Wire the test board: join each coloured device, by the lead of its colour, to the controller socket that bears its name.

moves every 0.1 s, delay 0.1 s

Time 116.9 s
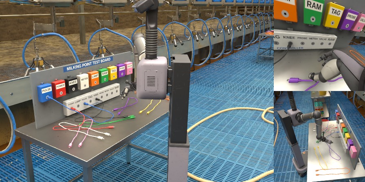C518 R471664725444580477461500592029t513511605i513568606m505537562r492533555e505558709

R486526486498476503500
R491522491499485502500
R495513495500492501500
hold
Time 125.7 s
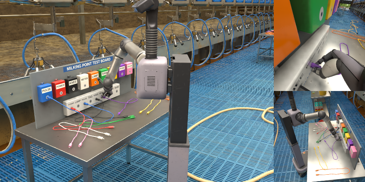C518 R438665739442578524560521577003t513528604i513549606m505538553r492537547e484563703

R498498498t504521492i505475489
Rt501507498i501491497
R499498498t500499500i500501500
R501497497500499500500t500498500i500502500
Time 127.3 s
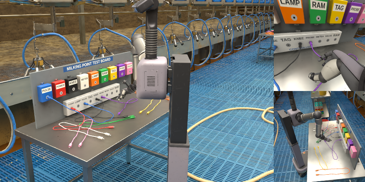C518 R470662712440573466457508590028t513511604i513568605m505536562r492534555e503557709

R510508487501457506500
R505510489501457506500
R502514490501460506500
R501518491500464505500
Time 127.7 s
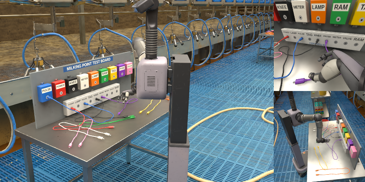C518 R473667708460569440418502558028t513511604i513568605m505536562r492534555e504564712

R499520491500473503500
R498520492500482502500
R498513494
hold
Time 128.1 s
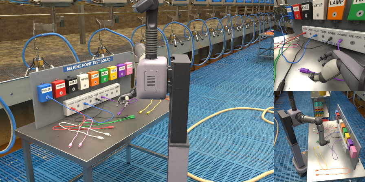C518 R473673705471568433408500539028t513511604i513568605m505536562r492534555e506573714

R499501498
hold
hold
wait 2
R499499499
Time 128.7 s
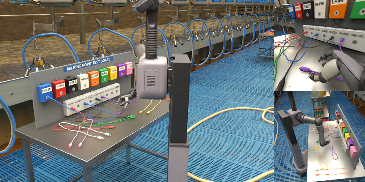C518 R472673705471568433408500539028t513511604i513568605m505536562r492534555e507573714

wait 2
R497504491500496500500t500505500i500495500
R494509484500492500500
R492515477500490500500i500495500e510515504
R492517476500490500500t500504500i500495500
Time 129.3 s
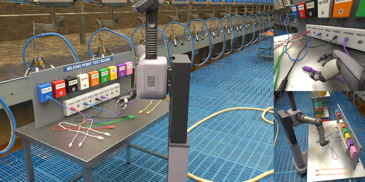C518 R471676701477568431405500532022t513515604i513563605m505536562r492534555e508576715

R494516480500493500500i500495500
R496513487500496500500t500503500i500496500
R498508493t500503500i500496500
Rt500504500i500496500
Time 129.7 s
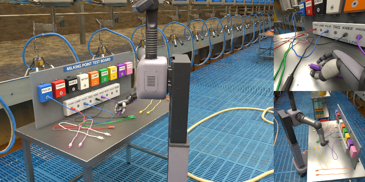C518 R469681695481568429403500526016t513519604i513558605m505536562r492534555e512581716

Ri500496500
Rt499504500i500495500
Rt499504500i500495500
Rt499504500i500495500
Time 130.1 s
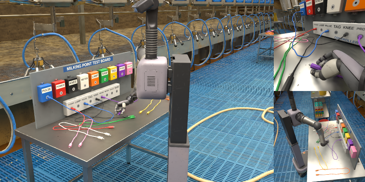C518 R469681695481568429403500526010t514523604i513554606m505536562r492534555e512581716

Rt499504500i500494500
R500500499t499504500i500494500
R500497499t499504500i500493500
R500493499t499500500
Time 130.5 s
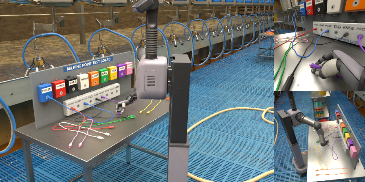C518 R469681695481568429403500526005t513525605i513550607m505536562r492534555e512581716

R500486499t500509497i501489496m500500499r500500499
R500480499t502517494i504483492m500500497r500500497
R500477499t501514496i502489495
R500478499m500500497
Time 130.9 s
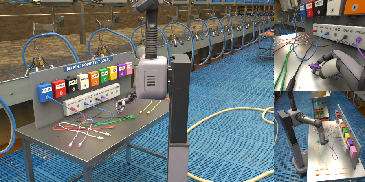C518 R469675695481568429403500526003t512526604i517547606m505537560r492534553e507575715

R500485500t503512497m500500497r500500498
R500492499r500500498
hold
R500499499t503512496i502490496m500500497r500500498
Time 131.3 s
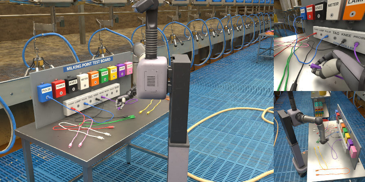C518 R469671695481568429403500526004t513526605i513548605m505537557r492534551e504571713

hold
R500498500
R500490501501505501500m500500498r500501498
R500481505502511501500
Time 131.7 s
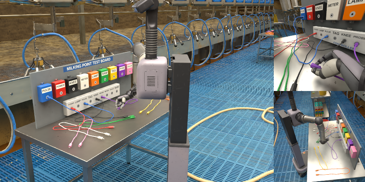C518 R469671695480568429404500527004t514526604i514549605m505537554r492534549e504570713

R501474514503521502500
R502471522505529503500t501511497i501489496m500501499r500501499
R502470529506535504500e508473492
R501470533508538505500t501514496i502486495e503475491
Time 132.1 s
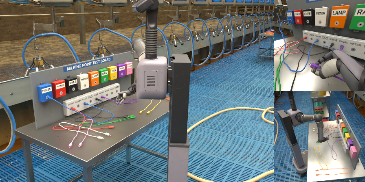C518 R469661703457570443417495556004t514526604i513549605m505538553r492536547e504560710

R500472535509540504500t502517495i503484494e497478489
R500473536509541503500t502519493i503482492e488479487
R499474536509541501500t502521492i504479491e486480485
R499474536510541500500t503523490i502476488e487479484
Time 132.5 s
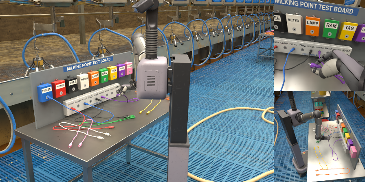C518 R468651717434572479455484588003t513528604i518548606m505538553r492536547e501552706

R498474536510541499500t505523490i500475487e483479481
R498474536509541498500i504476488e483479479
R499474538508541497500
R501474542506541496500
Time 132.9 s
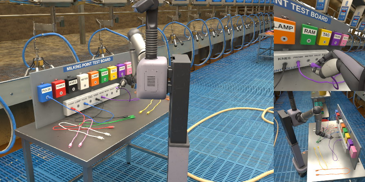C518 R467642732436574521502474596003t516528604i513548605m505538553r492536547e496544698

R506475548503539497500
R510477553499537498500
R517481559495530500500t500523490
R524485563490523503500e501495495
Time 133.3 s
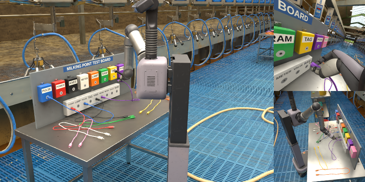C518 R472634755456576547546474585003t517528604i513548605m505538553r492536547e493538692

R530490566487515507500e512501507
R532494567485509509500e516507515
R524498564486507509500
R512500558488507507500
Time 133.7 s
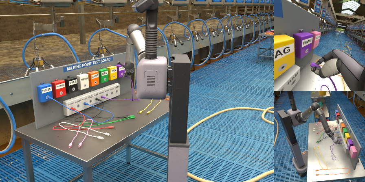C518 R481632776453579540557492582003t516528604i513549605m505538553r492536547e498540696

R497502543493507504500t499523490
R487502527497505501500
R487501512499503500500
R492500503t498516494i504482492
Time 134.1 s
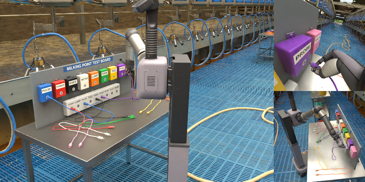C518 R479633788453580537562500578003t516528604i513549606m505538553r492536547e492547699

Rt497509497i502488496r500501499
Rt497510497
hold
hold
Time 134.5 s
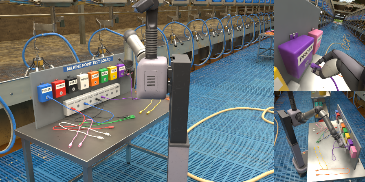C518 R479633788453580538563500578004t513526604i513548606m505538553r492537546e491548699

R499499500500497500500
R499499501500494500500
R498500502
R497500502
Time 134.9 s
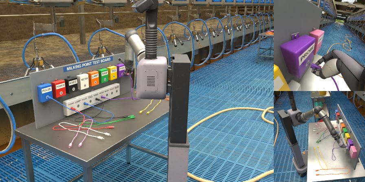C518 R478633789451580535559500581005t512526604i513548606m505538553r492537546e494548700

R495499501t501512496i502489496
R495498500
R495498500
R496498500
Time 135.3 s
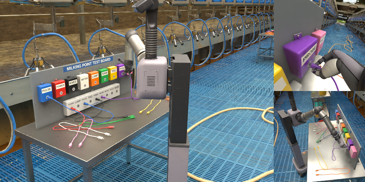C518 R477633790451580535559500581004t512527604i513549606m505538553r492537546e493548700

Rt501512496i502487495
Rt502514495i503484493
Rt502517494i503482492
Rt503519493i504480491
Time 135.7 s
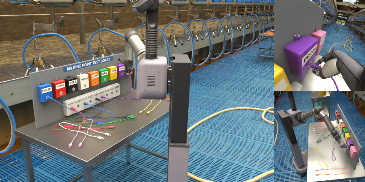C518 R476633790451580535559500581004t513527604i514549606m505538553r492537546e492549700

Rt503521492i503477490
Rt503523490i503475488
Ri505476488
R497499500t504526488i505473485
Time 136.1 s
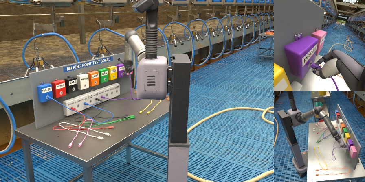C518 R476633790451580535559500581003t513528604i513549606m505538553r492537546e492549700

R494499500t504526488i506472485
R492498500t504527488
R489498501
R489498501
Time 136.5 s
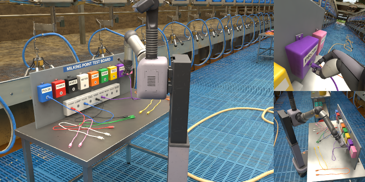C518 R476633790452580535559500581003t513528604i513549606m505538553r492537546e491549700

R489498502
hold
hold
R495499499
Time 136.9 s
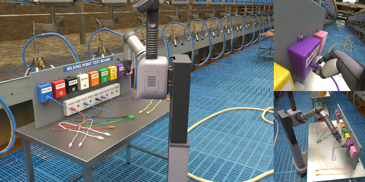C518 R475633791452580535559500581002t512529604i513549606m505538553r492537546e489550699

R499499498
R500499497
hold
hold
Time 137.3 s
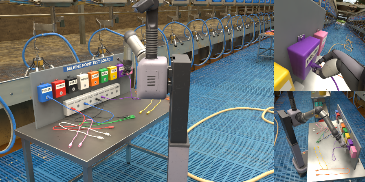C518 R475633790451580535559500581002t513528604i513549606m505538553r492537546e491549700

hold
Rt503519493i504479491
R499499497t501506498i501494498
Rt500499500i500501500
R501498496500499500500t500498500i500502500
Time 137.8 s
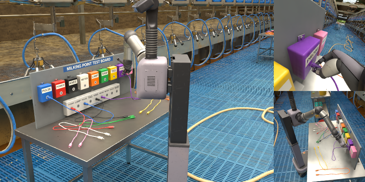C518 R475633790451580535559500581004t513528604i513552606m505538553r492537546e491549700

R508494492501497500500t500496500i500502499
R517491484502496499500t500495500i500503499
R526494467505495497500t500487501i500512499m500500502r500499504
R531502452509494494500t500486500i500516499m500499506r500497505e524477491
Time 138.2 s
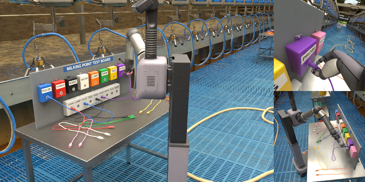C518 R481631783452580536554495584017t513519604i513560605m505538554r492536548e499543699

R531512439512494492500i500511500m500500505r500499505e499487488
R529521434514494492500t499494500m500500505r500499504e479500491
R527527433514491493500m500500505r500499504e482512503
R526529434512485495500
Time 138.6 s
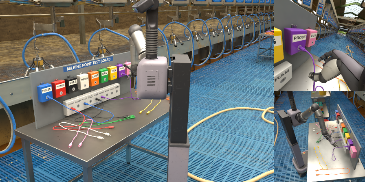C518 R492639760455578545545476586029t513511604i513568605m505537561r492534554e497541696

R527530438507477497500i500499500
R526529443503470500500r500500501
R523526450499465502500
R519524455495461502500
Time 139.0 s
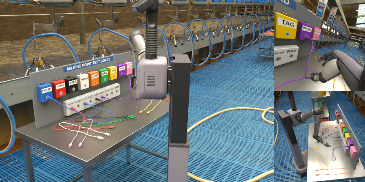C518 R500648742444576532516472595029t512511604i513568605m505537562r492534555e501553706

R517522461492459501500
R516521465490458500500
R515521467489458498500
R513521467490458497500
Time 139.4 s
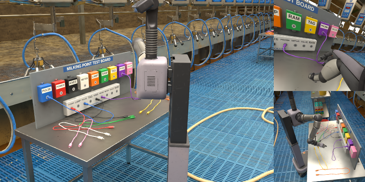C518 R506657726439578487461484591029t512511604i513567605m505537562r492534555e504565712

R512521467490458495500
R511523467491459495500
R509524469493462494500
R506525472495466494500
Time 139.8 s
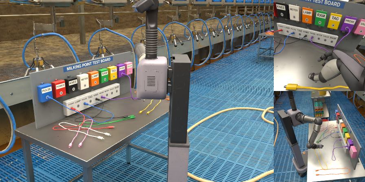C518 R511666714459578453422496562029t512511604i513567605m505537562r492534555e507573715

R502524479497474496500
R500521485498483497500
R499514492499491499500
hold
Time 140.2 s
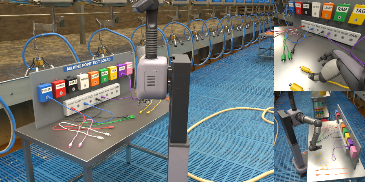C518 R511672709471578444411500545029t512511604i513567605m505537562r492534555e509577715

hold
hold
R497505494t500504500i500496500
R494512488t500505500i500495500
R492517483500499499500t500505500i500495500
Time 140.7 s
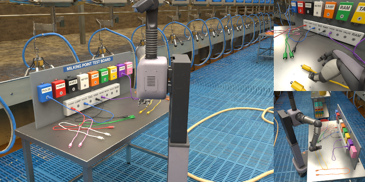C518 R511675707472578444411500545025t512513604i513564605m505537562r492534555e511578716

R491519482t500504500i500495500
R492516485t500504500i500495500
R494512489t500504500i500495500
R497506493t500504500i500495500
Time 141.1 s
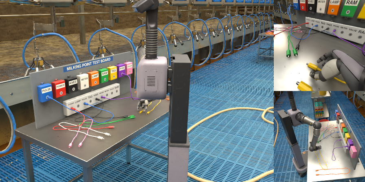C518 R508680702473578443410500544018t513517604i513559605m505537562r492534555e513581716

Rt500504500i500495500
Rt499504500i500495500
Rt499505500i500494500
Rt499505500i500494500
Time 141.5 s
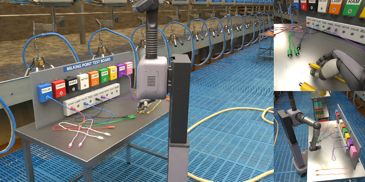C518 R507681701472578443410500544013t514521605i513555606m505537562r492534555e514581716

Rt499505500i500493500
R501502499t499505500i500492500
Rt499505500i500491499
R501499499i501490498
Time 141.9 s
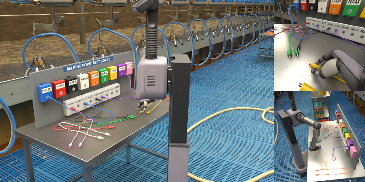C518 R507681701472578443410500544006t513526605i513551607m505537562r492534555e514581716

R501495499t500510497i502486495m500500499r500500499
R501487499t501519492i504478490m500500497r500500498
R500480499t502524490i504477489e490487498
R500477499t502518494i503485494m500500497r500500498
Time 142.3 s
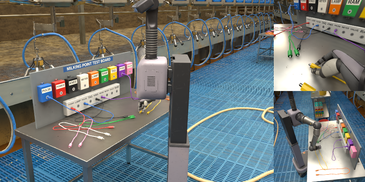C518 R508678701473578443410501544004t512526605i514547606m506537560r492534554e511578716

R499478499t502514496i502488496m500500497r500500498
R500485499i501487495r500500498
Rm500500497r500500498
Rt503513496r500500498
